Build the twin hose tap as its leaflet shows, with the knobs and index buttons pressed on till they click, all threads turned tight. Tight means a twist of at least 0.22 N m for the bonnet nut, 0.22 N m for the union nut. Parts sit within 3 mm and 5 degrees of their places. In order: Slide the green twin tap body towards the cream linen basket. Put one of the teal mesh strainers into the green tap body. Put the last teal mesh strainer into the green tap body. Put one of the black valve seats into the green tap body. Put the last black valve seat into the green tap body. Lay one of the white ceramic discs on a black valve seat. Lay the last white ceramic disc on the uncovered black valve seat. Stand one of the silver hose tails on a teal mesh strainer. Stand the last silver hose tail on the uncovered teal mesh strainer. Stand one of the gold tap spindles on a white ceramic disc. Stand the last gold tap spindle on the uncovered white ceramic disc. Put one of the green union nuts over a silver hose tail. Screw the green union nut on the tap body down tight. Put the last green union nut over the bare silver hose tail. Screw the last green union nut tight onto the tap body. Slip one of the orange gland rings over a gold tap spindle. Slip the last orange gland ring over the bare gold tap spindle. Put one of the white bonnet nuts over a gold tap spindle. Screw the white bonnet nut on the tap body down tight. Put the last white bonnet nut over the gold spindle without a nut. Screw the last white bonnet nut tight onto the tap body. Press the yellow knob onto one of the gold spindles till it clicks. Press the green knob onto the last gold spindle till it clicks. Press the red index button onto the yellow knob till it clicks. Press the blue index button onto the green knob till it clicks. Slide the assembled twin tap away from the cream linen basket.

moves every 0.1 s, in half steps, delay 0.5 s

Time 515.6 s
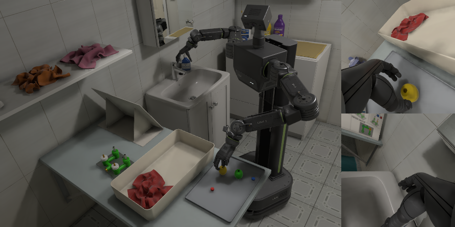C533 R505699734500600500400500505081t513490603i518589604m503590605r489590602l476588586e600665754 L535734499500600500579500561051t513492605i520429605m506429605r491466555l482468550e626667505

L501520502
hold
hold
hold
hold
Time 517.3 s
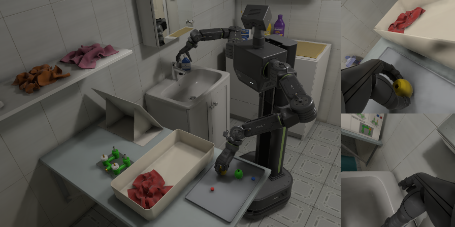C533 R505699734500600500400500505081t513490603i518589604m503590605r489590602l476588586e600665754 L535742499500600500580500560036t513486605i520438605m506437606r491466555l482468550e624670505

L499474496t501488498r500500498l501500498
L494464489r500500498
L488456481t501487498r500500498l500500498
L482448471500498500500
L474442460r500500498l500500498
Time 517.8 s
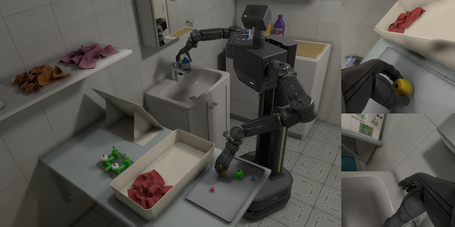C533 R505699734500600500400500505081t513490603i518589604m503590605r489590602l476588586e600665754 L536742499501600500580500560034t513484604i520438605m506437605r492466553l482467549e624670505

L469436451500498500500
L463430440498496501500
L457424432r500499498l500499499
L454422424498496501500e451470505
L449420418e442472507
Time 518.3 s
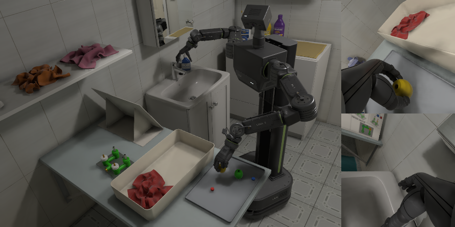C533 R505699734500600500400500505081t513490603i518589604m503590605r489590602l476588586e600665754 L534735496500600500580500560033t513485604i520439605m506439605r492466550l482467546e624668505

L453436423498496501500
L458462434
L472486454r500499499l500499499
L485498474498498501500
hold
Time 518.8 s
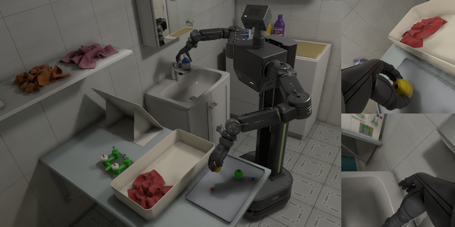C533 R505699734500600500400500505081t513490603i518589604m503590605r489590602l476588586e600665754 L525721483501600500578500562033t513485604i520439605m506439605r492465548l482466544e618664505

hold
hold
hold
B504501493
B511503481
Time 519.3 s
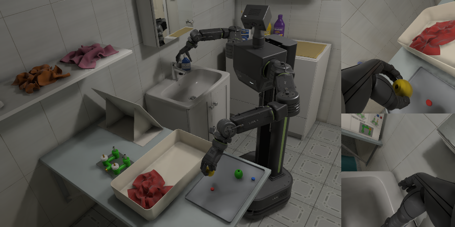C533 R505699734500600500400500505081t513490603i518589604m503590605r489590602l476588586e600665754 L517713470500600500577500563033t513485604i520439605m506439605r492465547l482465543e607662507

B520506467
B527508455
B533509444
B539510435
B543511429
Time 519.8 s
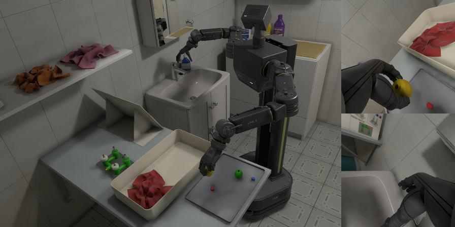C533 R506699735500600500400500506081t513490603i518589604m503590605r489590602l476588586e600665754 L514713471500600499578501563033t513485604i520439605m506439605r492464547l482465543e605662507

B544512425
B545512424
B544511425
B542510430
B537510437
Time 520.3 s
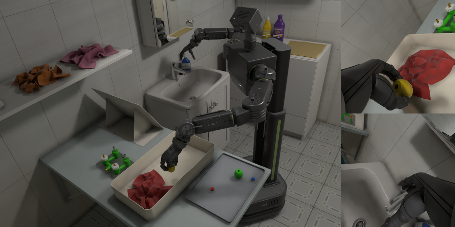C533 R513699745500600500403500526081t513490603i518589604m503590605r489590602l476588586e608665746 L469713484500600500589500546033t513485604i520439605m506439605r492464547l482465543e570662502

B532509446
B525507457
B518505470
B509503484
hold
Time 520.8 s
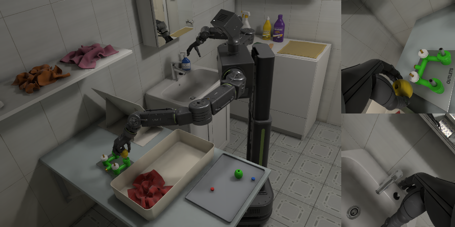C533 R525699757500600500414500551081t513490603i518589604m503590605r489590602l476588586e618665732 L413713518500600500598500521033t513485604i520439605m506439605r492464547l482465543e515662508

hold
hold
hold
hold
hold
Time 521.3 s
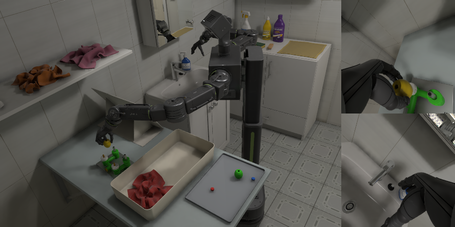C533 R532699761500600500420500561081t513490603i518589604m503590605r489590602l476588586e622666723 L392713537500600499600500509033t513485604i520439605m506439605r492464547l482465543e488662516

hold
hold
hold
hold
hold
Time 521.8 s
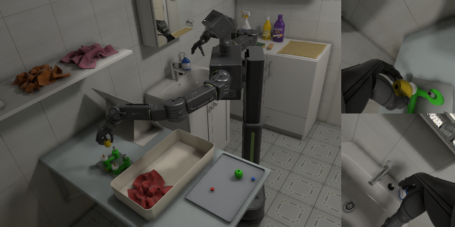C533 R532699761500600500420500560081t513490603i518589604m503590605r489590602l476588586e622665724 L393713537500600499600500509033t513485604i520439605m506439605r492464547l482465543e488662516

L487510494
L475520488500498500500
L461532483
L457536482500498500500
L464538487
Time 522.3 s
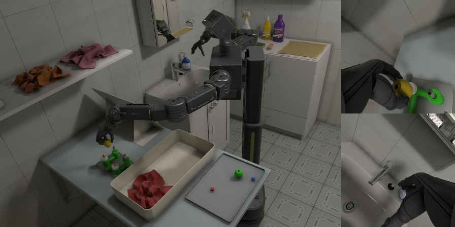C533 R532699761500600500420500560081t513490603i518589604m503590605r489590602l476588586e622665724 L393713537500600499600500509033t513485604i520439605m506439605r492464547l482465543e488662516

L476532490
L487520494
hold
hold
hold
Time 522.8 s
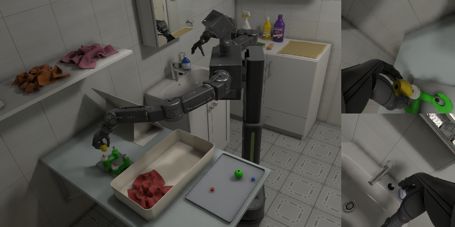C533 R532699761500600500420500560081t513490603i518589604m503590605r489590602l476588586e622665724 L386719534501600500600499510033t513485604i520439605m506439605r492464547l482465543e483664522

L503498499500498500500
hold
hold
hold
L502500501t503479495i499509498m499510497
L502504501t504471491i499513497m499514495
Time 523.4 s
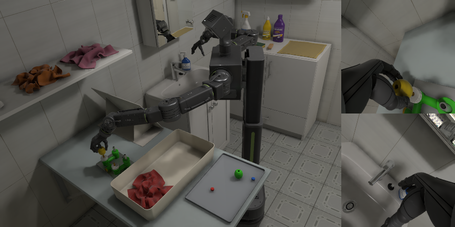C533 R532699761500600500420500560081t513490603i518589604m503590605r489590602l476588586e622665724 L384722533500600500599500510033t513485604i520439605m506439605r492464547l482465543e480667526

L502508501t503470491i499514497
L503510499
L503512499
L503512499
L503512499
